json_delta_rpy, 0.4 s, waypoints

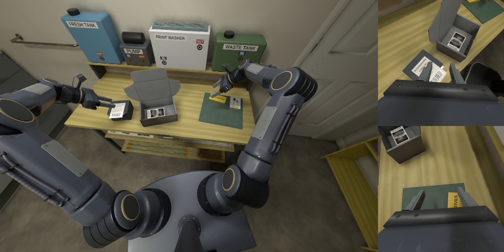R 619 -298 116, 27 58 -77, 90 -43 0, 83. L 584 297 173, 27 -62 -74, -90 -43 3, 44. Base. Camera 42 -14 674, 53 -11 -84, -21 -98 0

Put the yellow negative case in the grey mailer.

{"right": {"position": {"x": 16.5, "y": -63.0, "z": -42.5}, "rotation": {"roll": 0.0, "pitch": -0.2, "yaw": -6.9}}, "left": {"position": {"x": 0.1, "y": -0.4, "z": -0.1}}, "base": {"forward": 0.1, "left": -0.2, "turn_left": 0.0}}
